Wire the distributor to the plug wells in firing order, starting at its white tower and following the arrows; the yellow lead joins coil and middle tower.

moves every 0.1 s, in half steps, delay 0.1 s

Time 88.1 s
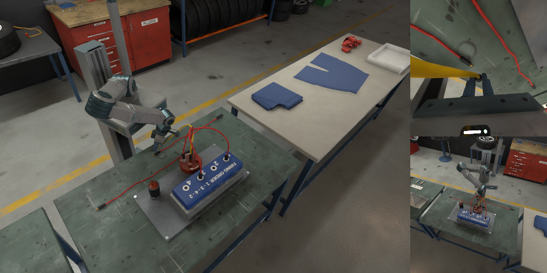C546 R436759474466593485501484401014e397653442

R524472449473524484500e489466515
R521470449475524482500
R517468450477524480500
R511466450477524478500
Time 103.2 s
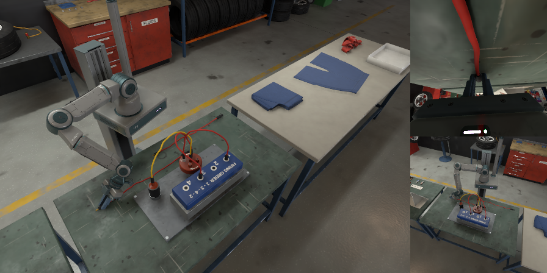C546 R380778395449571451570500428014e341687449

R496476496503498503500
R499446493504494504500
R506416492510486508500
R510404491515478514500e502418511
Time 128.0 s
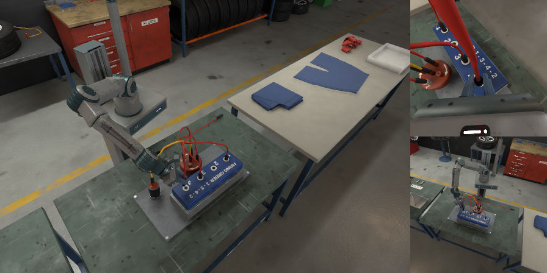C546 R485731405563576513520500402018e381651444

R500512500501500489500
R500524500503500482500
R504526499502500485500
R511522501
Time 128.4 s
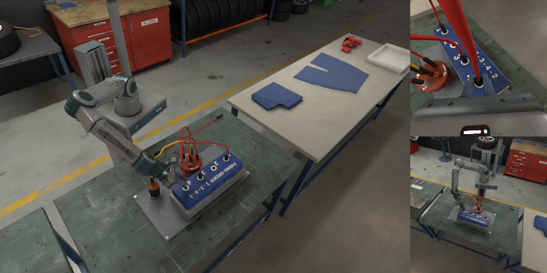C546 R485735405570570514519500402018e376658441

R510518502
R501516501
R497510500
hold
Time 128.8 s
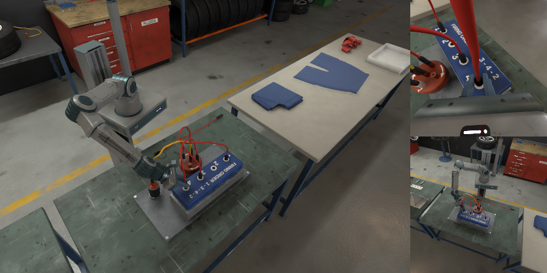C546 R486738405571569514520499402018e377660440

hold
hold
R500518500
R500530500
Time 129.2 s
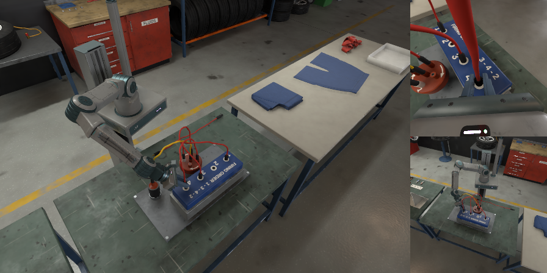C546 R486738405571569513520499402018e377661440

R500538500500500503500
R499546499
R499556499500500506500
R503504495501500501500
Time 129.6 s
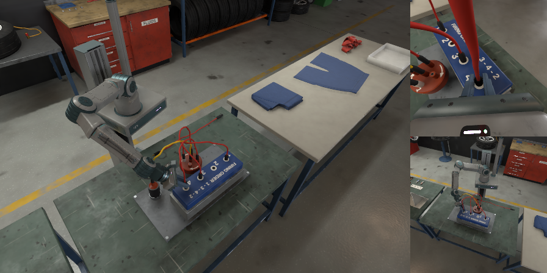C546 R487738405572569513520498402018e377662440

R505506493501500501500
R506506495
hold
hold
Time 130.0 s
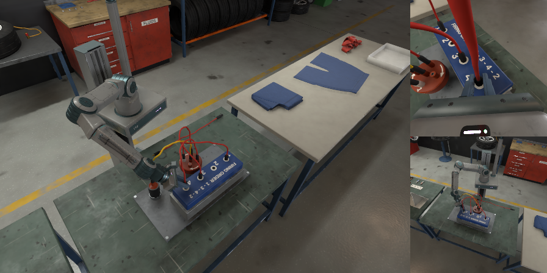C546 R487739405571569515520500402018e377662440

R503506495
R502504496
R500502497
R500500497
R501502499
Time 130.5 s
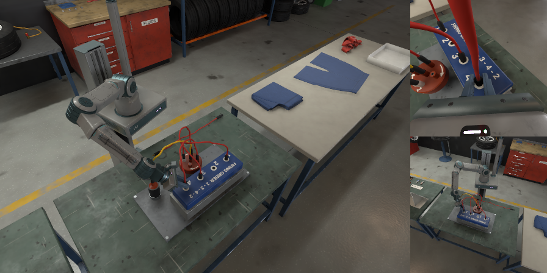C546 R487739405571569514520500402018e377662440

R500516497496502501500
R499536499496502504500
R500548497497502508500
R500556497498502513500
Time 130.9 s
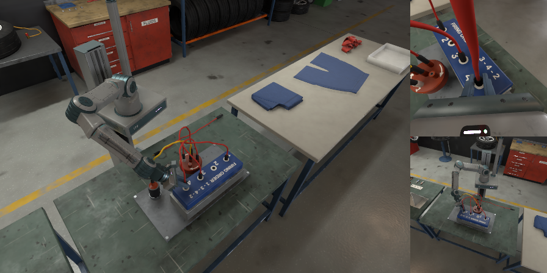C546 R487739405571569513520498402018e378661440

R499558496501502510500
R496540496505500503500
R496532496504500496500
R495534497499500496500
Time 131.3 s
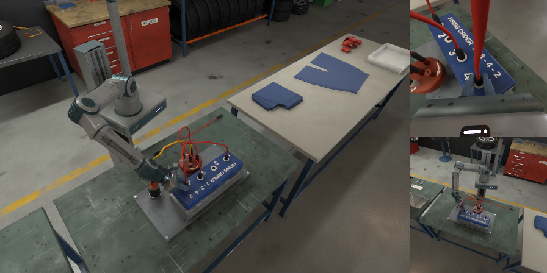C546 R487743405570570513519500402018e379663439

R496534498494500500500
R496536498491500505500
R496536498494500508500
R496536498498500507500
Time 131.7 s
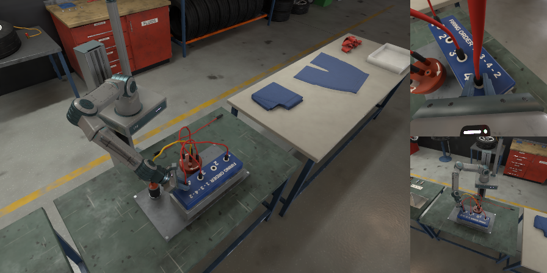C546 R487743405571569512519497402018e378664439

R496536498501502507500
hold
R496524498500500506500
R496508498500500503500
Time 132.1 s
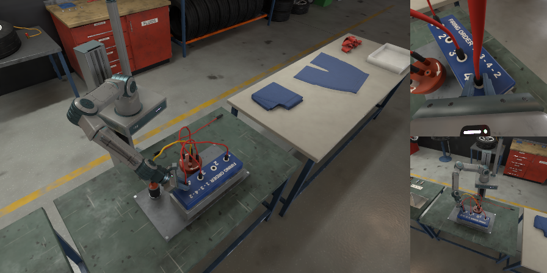C546 R487743405571570512519498402018e378663439

R496498498
R496492498500500500500
R496488498
R496486498
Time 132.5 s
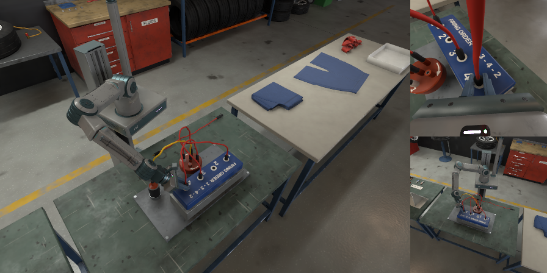C546 R487743405571570513519499402018e377663439

hold
hold
R496486498500500500510
hold
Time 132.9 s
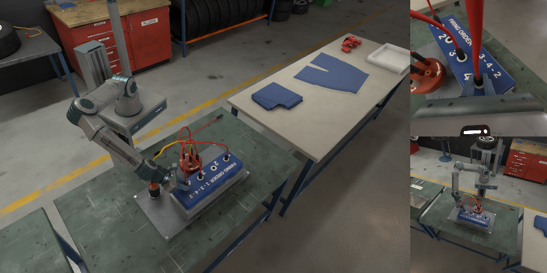C546 R487742405571570513519499402028e377663440

hold
hold
R499500499
R487494498
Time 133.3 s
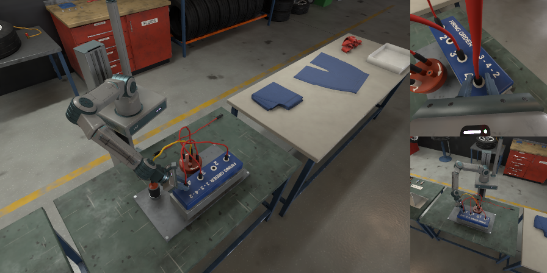C546 R486741405571570513519499402028e377662440

R473482497
R458466495
R444454485497500500500
R433450466493500504500
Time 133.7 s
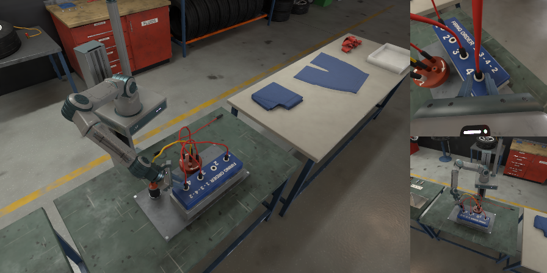C546 R478735403571570512519498402028e370658443

R425460449487500506504
R426478432477500510500
R425496425471500515500
R424504426468500518500
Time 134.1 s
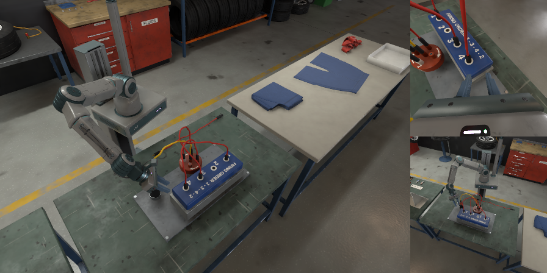C546 R463729390565576501520485403032e365652447

R420500443468500521500
R415488474469500525500
R417480509470498527500
R428476540473498527500
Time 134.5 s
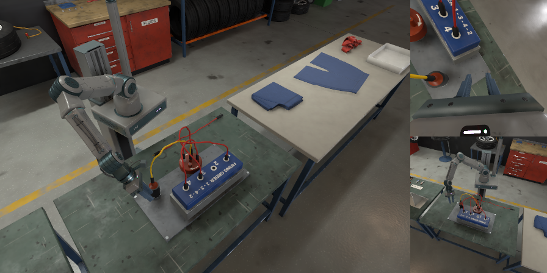C546 R446728384552584483525467409032e363640454

R442476562476498530500
R456480577477498531500
R468486585478496533500
R475494586482496534500
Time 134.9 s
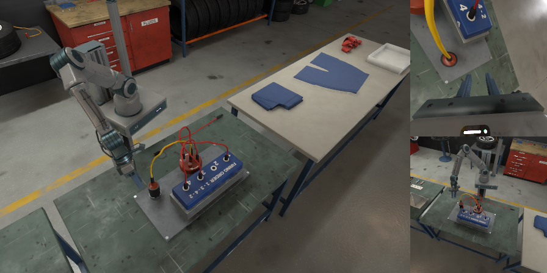C546 R435724398534589469534457416032e371618471

R482498588484496536500
R490502592487496536500e613436585
R496504595489496536500e599454575
R499510592491496538500e583470563
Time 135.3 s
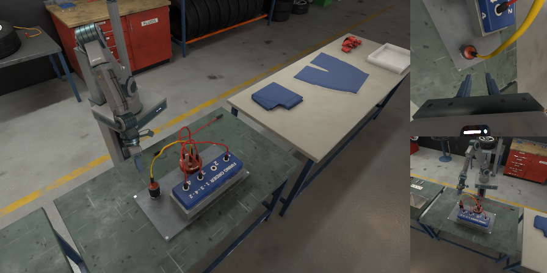C546 R432724418512591460548459422032e393604489

R504516592492496539500e572482551
R509520594495496539500e560492535
R510522596498498540500
R511524594500496540500
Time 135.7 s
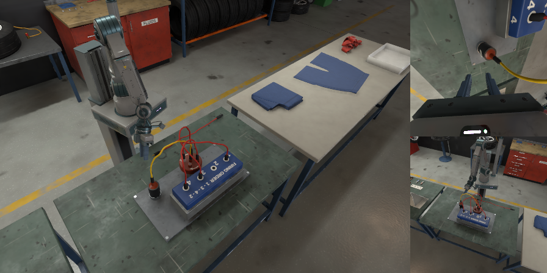C546 R433728437488589456560471425032e406601497

R516528596505496539500
R517532600506496537500
R521534602508496536500
R524536602508496530500
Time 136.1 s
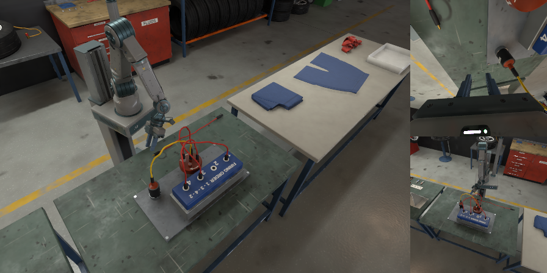C546 R437734458466584458568490427032e419605494

R525540601507498520500
R525544598505500512500
R526548595
R527552591e575546495
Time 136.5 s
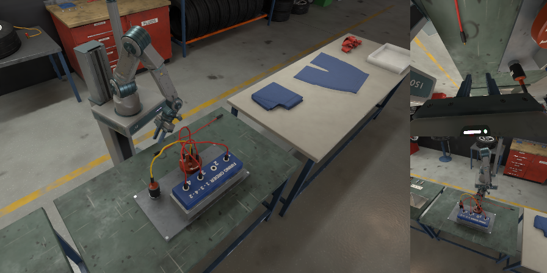C546 R442743479458581460569500427032e435613493

R522556579
R514560557
R504552534
R500528516
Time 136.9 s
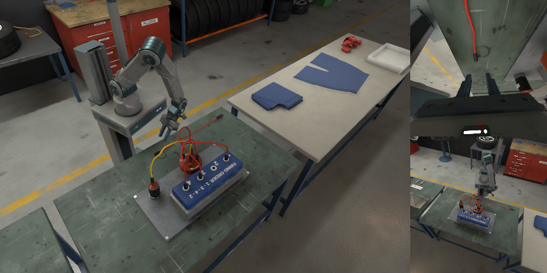C546 R445754491458581460569500427032e449624492

hold
hold
hold
hold
hold
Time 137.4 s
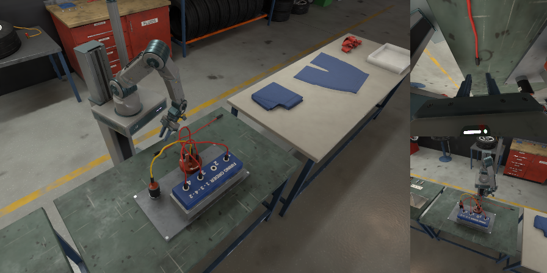C546 R445755492458582460569500427032e450624492

R499500499
hold
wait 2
R489524491
R478550482
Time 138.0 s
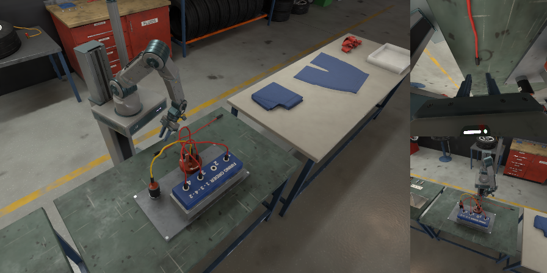C546 R444757491458582460569500427032e451626491

R472566477
R470568476501502499500
R470566476
R473560476e525560467
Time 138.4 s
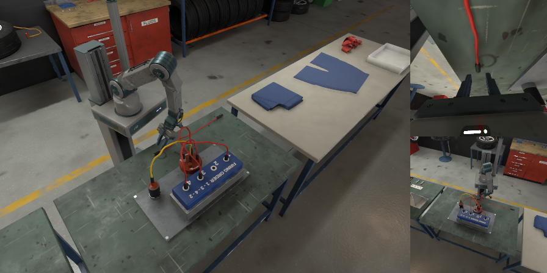C546 R438771486458582461568500427032e459638485

R478548482
R484536488
R492518494
R499506499
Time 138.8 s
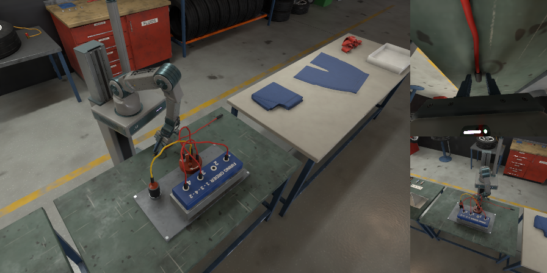C546 R434778483458582461568500427032e462646481

hold
hold
R500500500500500500468
hold
hold
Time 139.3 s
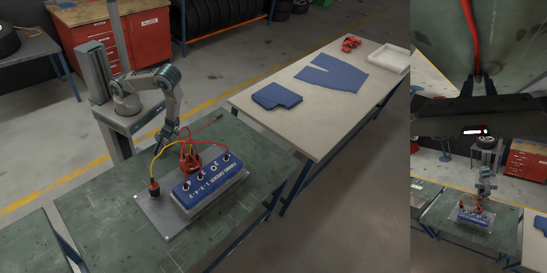C546 R435778483458582461568500427014e462646481

hold
R500486497
R503460495
R509436484503500500500
